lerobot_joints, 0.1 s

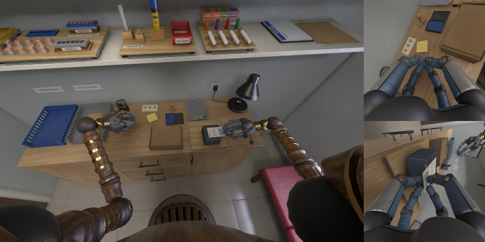R joints -92 -43 85 77 110 -79 -54, 571 -349 926, 15 89 -43, 75 19 64, 19, tips 0 -19 179, 21 0 179, 0 20 180, -21 0 179. L joints -9 4 32 113 41 -92 49, 661 267 1009, 54 -51 -67, -54 -82 19, 6, tips 0 13 180, 13 0 180, 0 -13 179, -13 0 179. Torso joints 521. Base. Head -5 55. Camera 107 -8 1755, 57 -5 -82, -9 -100 0
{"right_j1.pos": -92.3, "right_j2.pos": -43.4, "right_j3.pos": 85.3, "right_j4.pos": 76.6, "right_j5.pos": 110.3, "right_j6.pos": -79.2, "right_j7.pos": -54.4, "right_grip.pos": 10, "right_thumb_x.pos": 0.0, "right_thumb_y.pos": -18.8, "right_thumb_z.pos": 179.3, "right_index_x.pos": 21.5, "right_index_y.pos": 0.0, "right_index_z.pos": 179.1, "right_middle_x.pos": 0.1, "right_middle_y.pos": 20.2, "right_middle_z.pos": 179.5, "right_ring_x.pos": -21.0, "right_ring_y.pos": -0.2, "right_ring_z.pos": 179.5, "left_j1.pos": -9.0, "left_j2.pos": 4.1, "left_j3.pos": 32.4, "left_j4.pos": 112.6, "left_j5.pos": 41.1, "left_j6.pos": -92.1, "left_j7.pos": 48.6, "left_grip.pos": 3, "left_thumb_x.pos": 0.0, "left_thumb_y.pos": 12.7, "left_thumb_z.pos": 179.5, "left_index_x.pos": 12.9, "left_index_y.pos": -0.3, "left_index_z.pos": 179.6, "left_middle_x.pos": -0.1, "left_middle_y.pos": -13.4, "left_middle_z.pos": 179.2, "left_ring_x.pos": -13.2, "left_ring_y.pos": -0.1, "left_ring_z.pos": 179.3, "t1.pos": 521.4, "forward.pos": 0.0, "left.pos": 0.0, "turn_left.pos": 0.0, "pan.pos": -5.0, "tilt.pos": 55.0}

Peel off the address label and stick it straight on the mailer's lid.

{"right_j1.pos": -92.0, "right_j2.pos": -42.8, "right_j3.pos": 84.8, "right_j4.pos": 77.4, "right_j5.pos": 109.8, "right_j6.pos": -78.5, "right_j7.pos": -53.9, "right_grip.pos": 4, "right_thumb_x.pos": 0.0, "right_thumb_y.pos": -12.8, "right_thumb_z.pos": 178.8, "right_index_x.pos": 16.0, "right_index_y.pos": 0.0, "right_index_z.pos": 178.6, "right_middle_x.pos": 0.1, "right_middle_y.pos": 13.7, "right_middle_z.pos": 179.0, "right_ring_x.pos": -15.0, "right_ring_y.pos": -0.2, "right_ring_z.pos": 179.0, "left_j1.pos": -9.0, "left_j2.pos": 4.0, "left_j3.pos": 32.4, "left_j4.pos": 112.7, "left_j5.pos": 41.0, "left_j6.pos": -92.0, "left_j7.pos": 48.6, "left_grip.pos": 3, "left_thumb_x.pos": 0.0, "left_thumb_y.pos": 12.1, "left_thumb_z.pos": 179.2, "left_index_x.pos": 11.1, "left_index_y.pos": -0.3, "left_index_z.pos": 178.5, "left_middle_x.pos": 0.0, "left_middle_y.pos": -12.4, "left_middle_z.pos": 179.4, "left_ring_x.pos": -12.5, "left_ring_y.pos": -0.2, "left_ring_z.pos": 179.0, "t1.pos": 521.4, "forward.pos": -0.1, "left.pos": 0.0, "turn_left.pos": 0.0, "pan.pos": -5.0, "tilt.pos": 55.0}
